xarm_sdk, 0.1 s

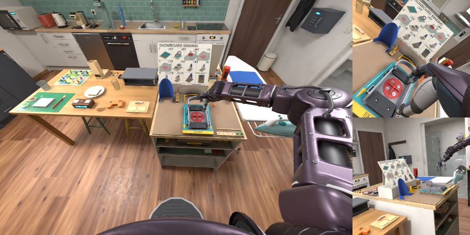R 610 -153 237, 0 6 -100, 100 -1 0, 64, tips 13 1 104, 20 78 106, 5 77 106, -8 34 56, -18 33 50. Base. Head 0 50. Camera 129 -2 706, 64 0 -77, 0 -100 0
arm.set_servo_cartesian([610.1, -152.5, 236.8, -179.8, -3.5, 89.4])
arm.set_gripper_position(673)
arm.move_thumb(12.8, 1.1, 104.2)
arm.move_index(20.1, 77.6, 105.5)
arm.move_middle(5.1, 77.4, 105.5)
arm.move_ring(-8.4, 33.7, 55.5)
arm.move_little(-18.2, 33.2, 49.6)
base.move(0.0, 0.0, 0.0)
head.move(0.3, 50.3)

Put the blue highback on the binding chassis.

arm.set_servo_cartesian([608.5, -152.7, 238.2, -179.8, -3.5, 89.4])
arm.set_gripper_position(672)
arm.move_thumb(12.8, 0.4, 104.9)
arm.move_index(20.3, 77.9, 105.3)
arm.move_middle(4.8, 77.1, 105.5)
arm.move_little(-17.5, 33.3, 48.9)
base.move(4.0, 1.2, 0.2)
